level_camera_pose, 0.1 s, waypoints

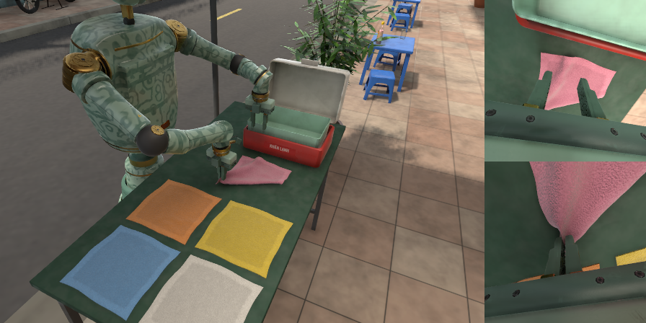R -65 815 1022, 1 100 1, 85 0 -53, 4. L 82 681 1200, 1 100 0, 91 0 -42, 40. Base. Camera 854, 1 59 81, 100 -2 0
R484704505501600501585500447004 L521670550501600500591500458040 B500500500

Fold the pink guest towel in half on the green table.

R481703499500600501589500454001
